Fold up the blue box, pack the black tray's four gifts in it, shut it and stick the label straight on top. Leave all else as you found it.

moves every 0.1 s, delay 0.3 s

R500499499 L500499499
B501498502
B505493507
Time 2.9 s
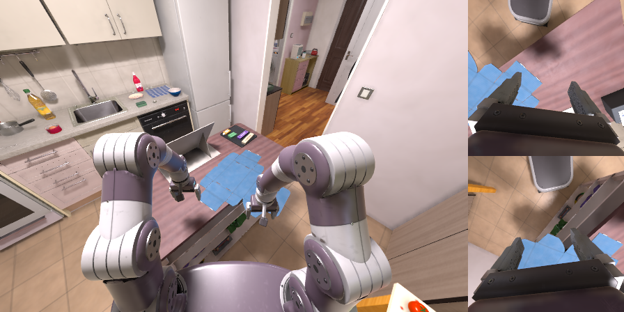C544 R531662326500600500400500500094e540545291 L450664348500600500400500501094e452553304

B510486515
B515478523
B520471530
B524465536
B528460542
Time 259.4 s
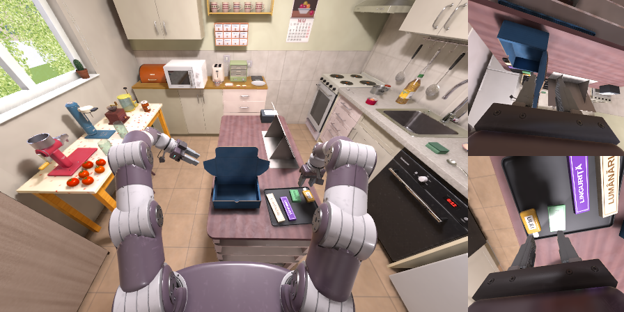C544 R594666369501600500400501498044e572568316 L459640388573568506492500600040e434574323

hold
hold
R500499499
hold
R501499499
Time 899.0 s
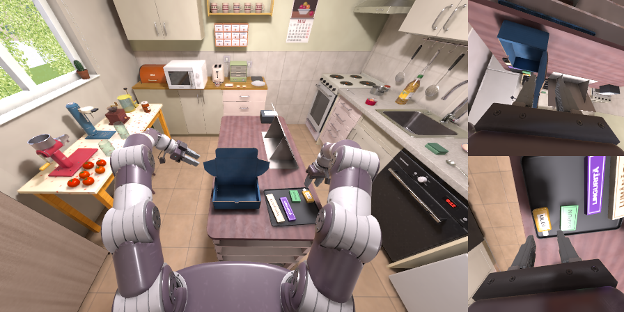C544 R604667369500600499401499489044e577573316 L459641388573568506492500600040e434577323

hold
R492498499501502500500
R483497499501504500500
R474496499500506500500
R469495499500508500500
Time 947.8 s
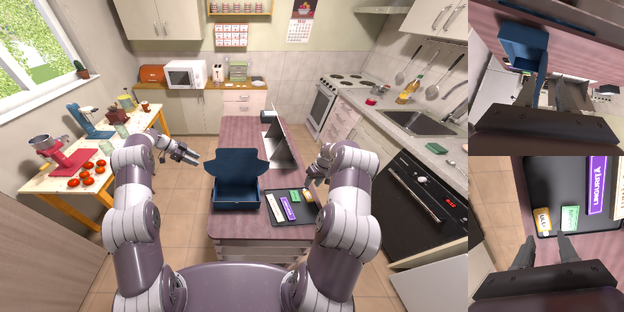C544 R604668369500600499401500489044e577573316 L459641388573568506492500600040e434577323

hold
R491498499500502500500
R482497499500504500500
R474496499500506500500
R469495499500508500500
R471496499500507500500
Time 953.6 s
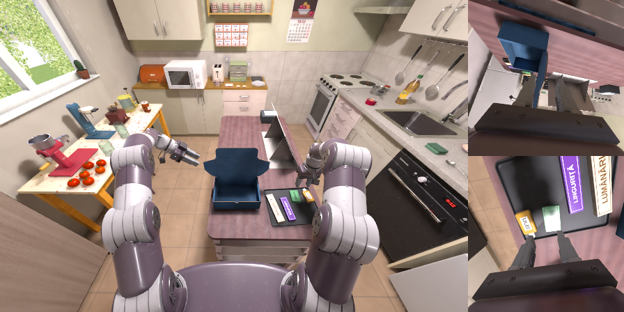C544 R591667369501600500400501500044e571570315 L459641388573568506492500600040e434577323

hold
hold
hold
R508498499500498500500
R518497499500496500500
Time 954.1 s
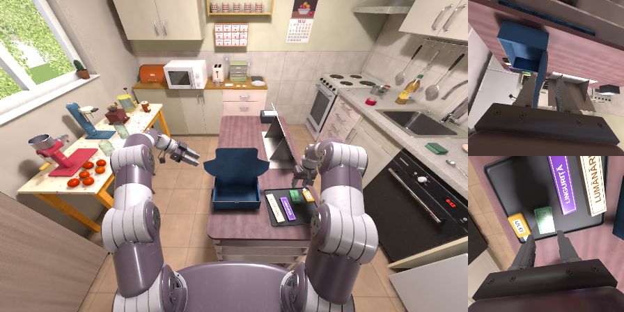C544 R588669369500600500400500503044e569570316 L459641388573568506492500600040e434577323

R527496499500494500500
R531495499500492500500
R529495499501493500500
R523496499501495500500
R512502498500497499500
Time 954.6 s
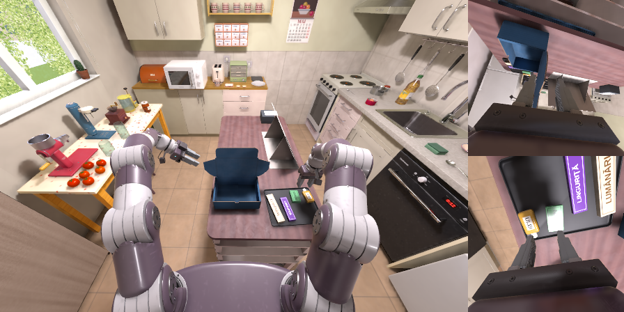C544 R596668369500600499400500496044e573571316 L459641388573568506492500600040e434577323

R504505499
R500504499
hold
hold
hold
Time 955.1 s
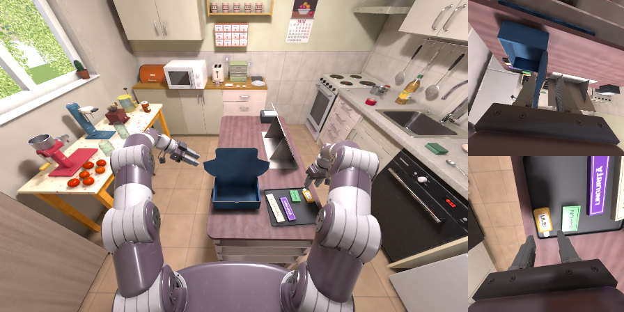C544 R604669369500600500401500489044e578574316 L459641388573568506492500600040e434577323

R491498499500502500500
R482497499500504500500
R473496499500506500500
R469495499500508500500
R470496499500507501500
R477497499500505501500
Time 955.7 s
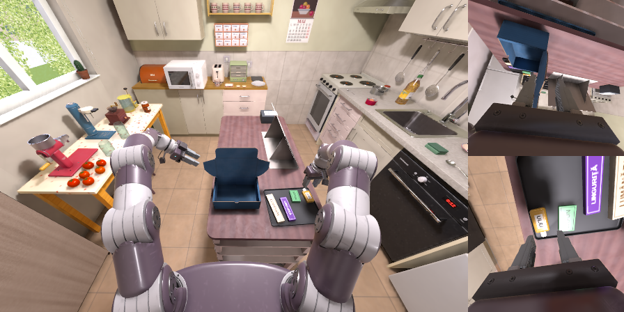C544 R601668369500600500400500492044e575573316 L459641388573568506492500600040e434577323

R488501499500503500500
R496506499
hold
R500501499
hold
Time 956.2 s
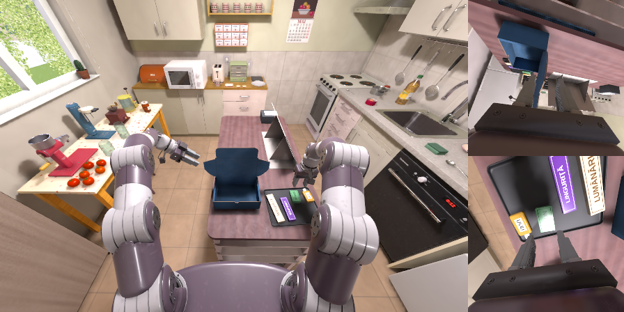C544 R588667369500600500400500503044e569569315 L459641388573568506492500600040e435577323

hold
R508498499500498500500
R517497499500496500500
R527496499500494500500
R531495498500493500500
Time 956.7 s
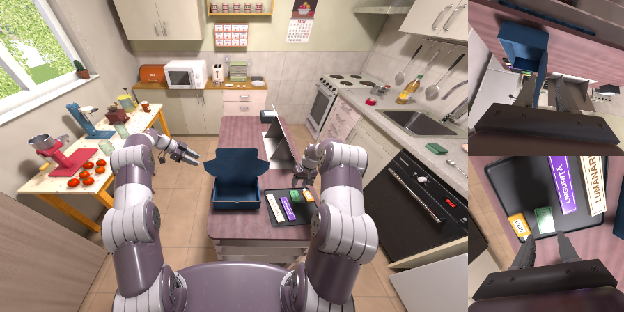C544 R588669369500600500400500503044e569570316 L459641388573568506492500600040e434577323

R529496498500493500500
R523497499501494500500
R512502499
R503505499
hold
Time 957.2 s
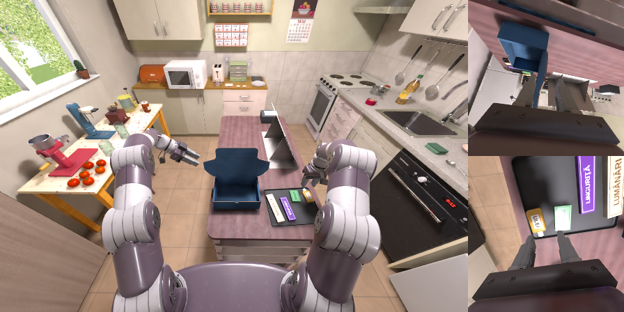C544 R601667369500600499400500492044e576572315 L459641388573568506492500600040e434577323

hold
R500499499
hold
R499499499
R492498499500502500500
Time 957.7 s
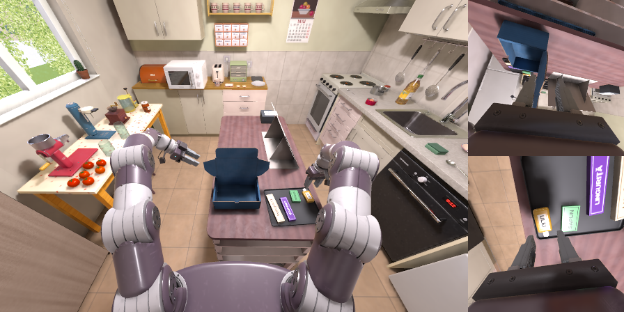C544 R604669369500600500401500489044e578574316 L459641388573568506492500600040e434577323

R483497499500504500500
R473496499500506500500
R468495499500507500500
R471495499500507500500
R477497499500505501500
R487502499500503501500
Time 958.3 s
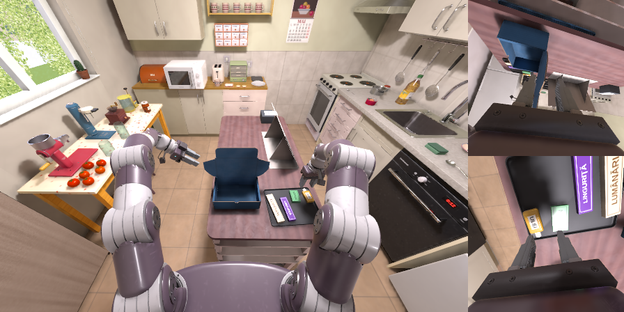C544 R596668369500600500400500496044e574571315 L459641388573568506492500600040e434577323

R496506499
R501505499
R501501499
R500499499
hold
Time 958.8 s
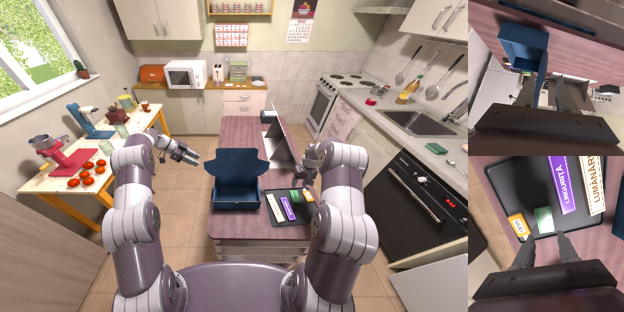C544 R588669369500600500400500503044e569570315 L459641388573568506492500600040e434577323

R501499499
R508498499500498500500
R517497499500496500500
R526496499500494500500
R531495498500492500500
R529496498500493500500
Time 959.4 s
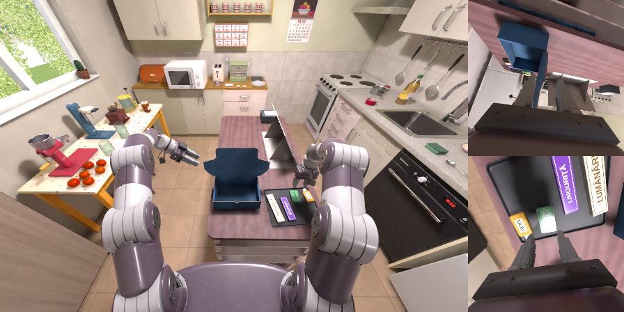C544 R590669369500600500400500501044e570570316 L459641388573568506492500600040e434577323

R523497499500495499500
R512502499500497499500
R503505499
hold
hold
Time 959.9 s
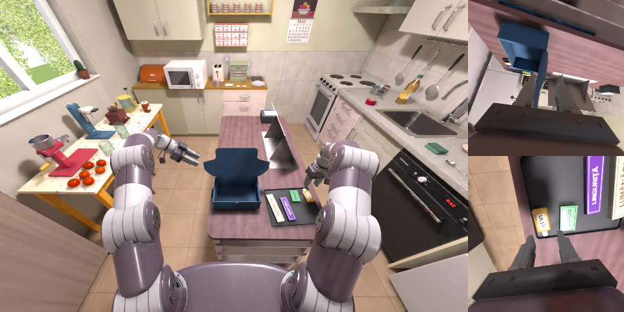C544 R604667369500600500401500490044e577573315 L459641388573568506492500600040e434577323

hold
R492498499500502500500
R483497499500504500500
R473496499500506500500
R469495499500507500500
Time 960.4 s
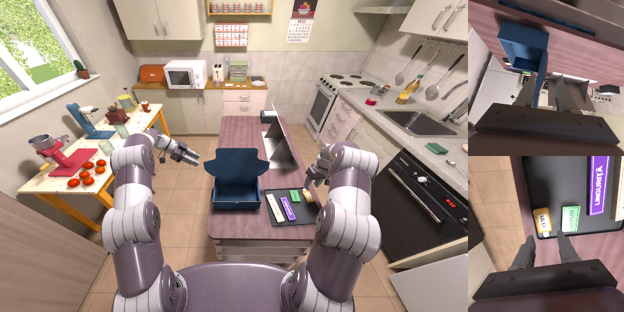C544 R604669368500600500401500489044e578574316 L459641388573568506492500600040e434577323

R471496498500507500500
R477497498500506500500
R487501499
R496505499
R500505499
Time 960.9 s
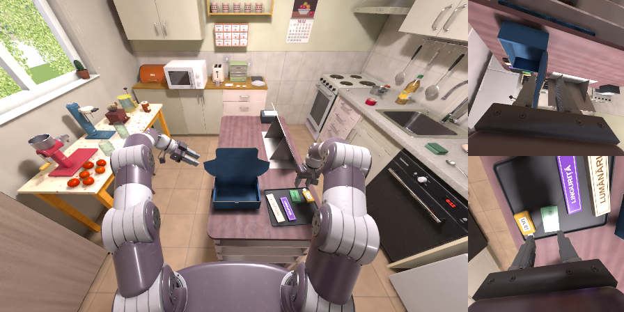C544 R590667369501600500400501501044e571570315 L459641388573568506492500600040e435577323

hold
hold
hold
R508497499500498500500
R517496500500496500500
R526496500500494500500
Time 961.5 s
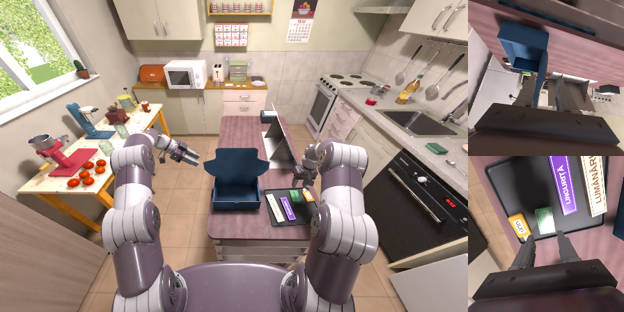C544 R588669369500600500400500502044e569570316 L459641388573568506492500600040e434577323

R531496499500493500500
R529496499501493500500
R522496499501495500500
R512501499500497500500
R504505499
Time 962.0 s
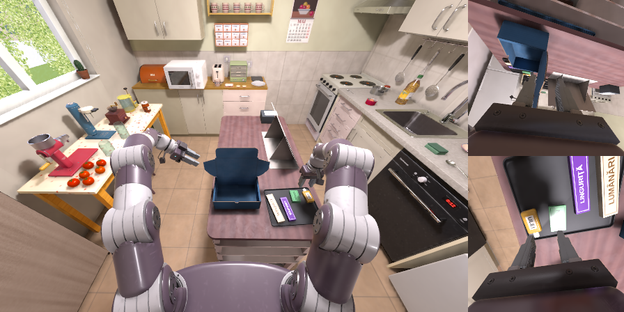C544 R598668369500600499400500494044e574572316 L459641388573568506492500600040e434577323

hold
R499501499
hold
hold
R492498499500502500500
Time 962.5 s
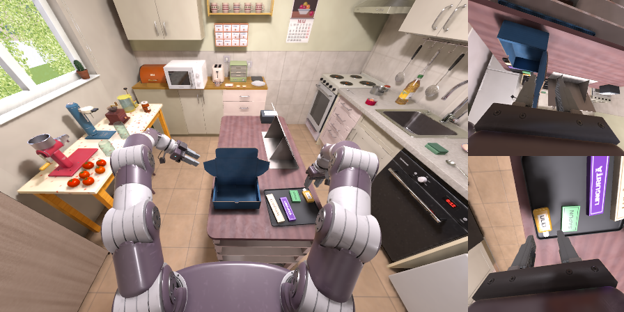C544 R604669369499600500401499489044e578574316 L459641388573568506492500600040e434577323

R483497499500504500500
R473496499500506500500
R468495499500508500500
R470495499500507500500
R477497499500505500500
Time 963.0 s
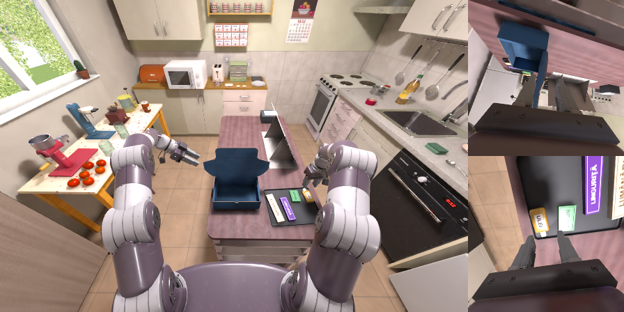C544 R601668369500600500400500492044e576573316 L459641388573568506492500600040e434577323

R488502499500503500500
R496506499
R500504499
hold
hold
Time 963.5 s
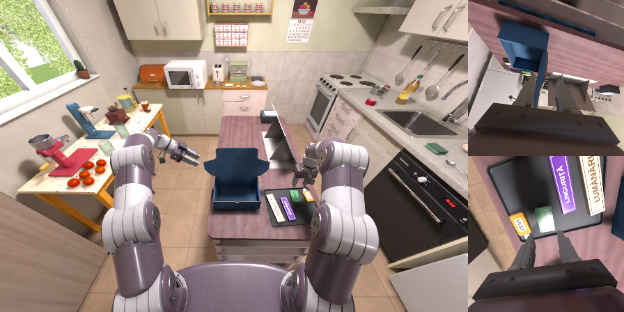C544 R588667369501600500400501503044e569569315 L459641388573568506492500600040e435577323

hold
R508498499500498500500
R517497499500496500500
R527497499500494500500
R532496498500493500500
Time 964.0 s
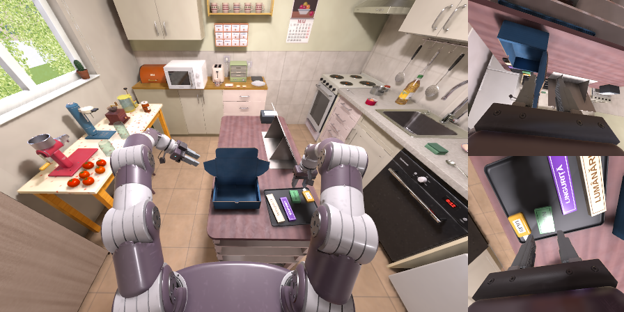C544 R588669369500600500400500502044e569570316 L459641388573568506492500600040e434577323

R529496498500493500500
R523496499501494500500
R512502499
R504505499
R500504499
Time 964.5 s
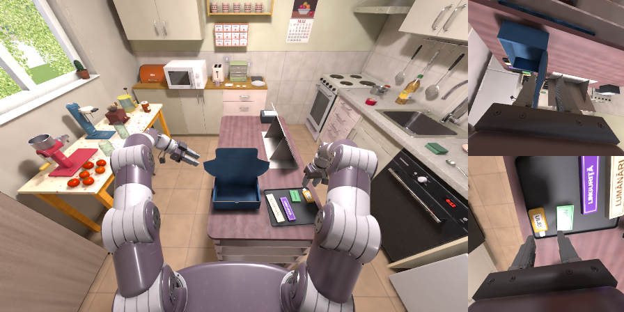C544 R602667369500600499400500491044e576572315 L459641388573568506492500600040e434577323

hold
hold
hold
R491498498500502500500
R482497499500504500500
R473496499500506500500
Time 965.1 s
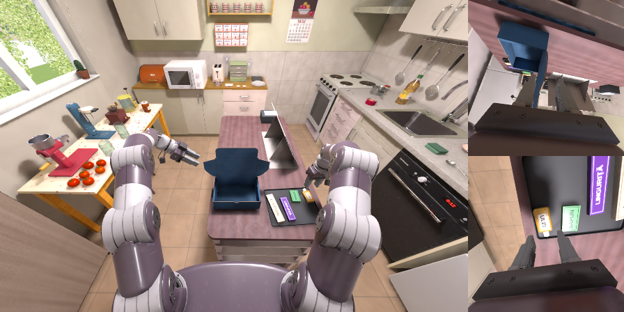C544 R604669369500600500401500489044e578574316 L459641388573568506492500600040e434577323

R468495499500507500500
R470495499500507500500
R477497499499505500500
R488502499500503501500
R496506499500501501500
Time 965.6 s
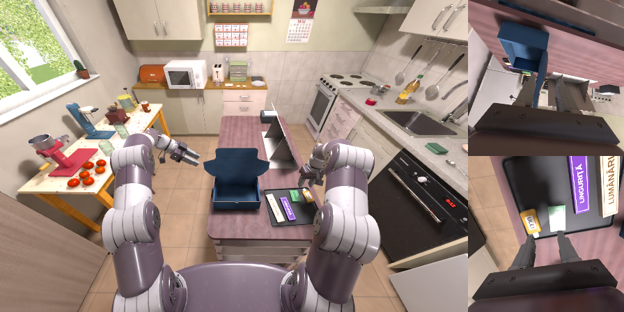C544 R594668369500600500400500497044e572570315 L459641388573568506492500600040e434577323

hold
R500501499
hold
R500499499
R502499499
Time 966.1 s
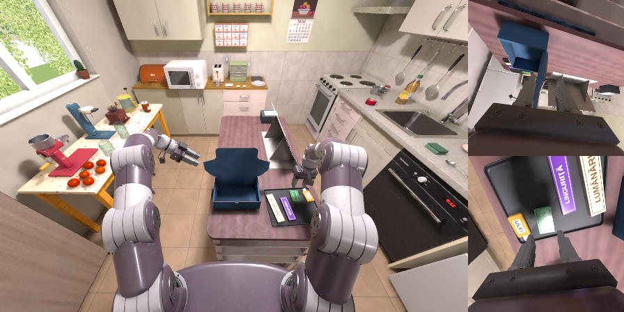C544 R588669369500600500400500503044e569570316 L459641388573568506492500600040e434577323

R508498499500498500500
R516497499500496500500
R526496499500494500500
R531495499500493500500
R529495499501493500500
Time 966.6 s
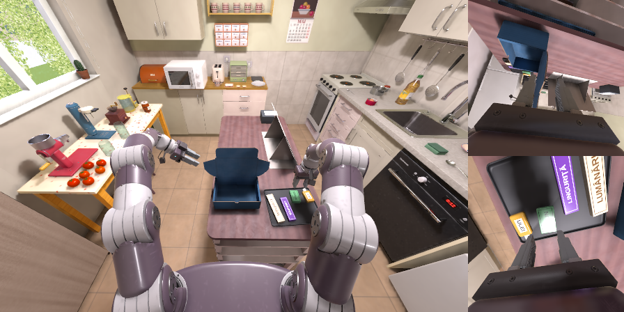C544 R590669369500600500400500500044e570570316 L459641388573568506492500600040e434577323

R523496499501494499500
R513502498500497499500
R504505499
R499504499
R499501499
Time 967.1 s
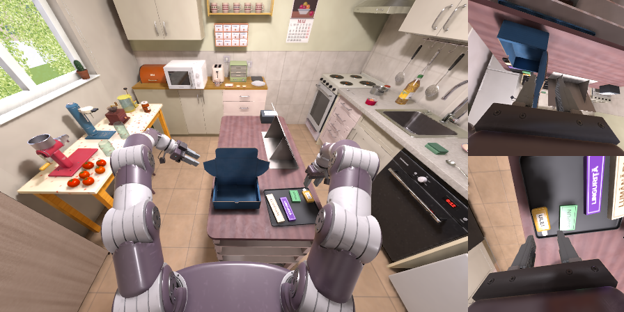C544 R604667369500600500401500489044e577573315 L459641388573568506492500600040e434577323

hold
hold
R491498499500502500500
R482497499500504500500
R473496499500506500500
R469495499500508500500
